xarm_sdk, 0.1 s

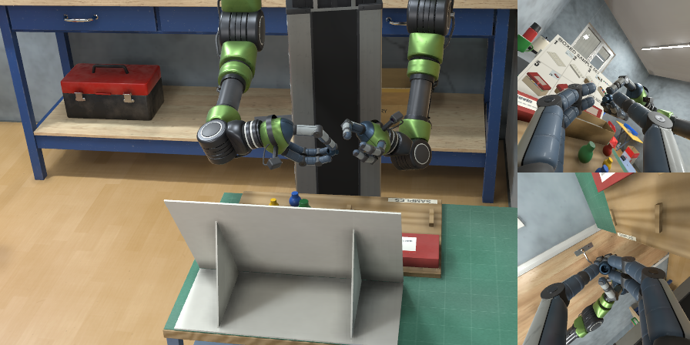R 460 -49 180, -6 92 -39, -34 -38 -86, 11, tips 0 -15 145, 12 14 147, -12 13 147. L 421 13 172, 82 -44 36, -57 -62 53, 24, tips 0 21 145, 12 -19 147, -12 -20 147. Base. Camera 2076 -109 1074, -86 -5 -50, -2 100 -7
right.set_servo_cartesian([460.2, -48.7, 179.9, -114.2, 19.8, -4.9])
right.set_gripper_position(77)
right.move_thumb(0.0, -14.6, 144.9)
right.move_index(11.5, 14.5, 146.6)
right.move_middle(-11.5, 13.4, 146.6)
left.set_servo_cartesian([420.6, 13.2, 172.5, 55.6, -49.9, 89.2])
left.set_gripper_position(163)
left.move_thumb(0.0, 21.4, 145.2)
left.move_index(11.5, -19.5, 146.6)
left.move_middle(-11.5, -20.3, 146.9)
base.move(0.0, 0.0, 0.0)

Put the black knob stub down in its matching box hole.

right.set_servo_cartesian([476.5, -56.1, 172.0, -121.0, 11.4, -0.2])
right.set_gripper_position(0)
right.move_thumb(0.0, -7.5, 142.5)
right.move_index(11.5, 8.8, 144.0)
right.move_middle(-11.5, 7.0, 144.5)
left.set_servo_cartesian([417.7, -2.4, 164.0, 56.5, -59.5, 86.0])
left.set_gripper_position(164)
left.move_thumb(0.0, 21.7, 145.2)
left.move_index(11.5, -19.1, 146.6)
left.move_middle(-11.5, -20.0, 147.1)
base.move(0.1, -0.1, 0.0)
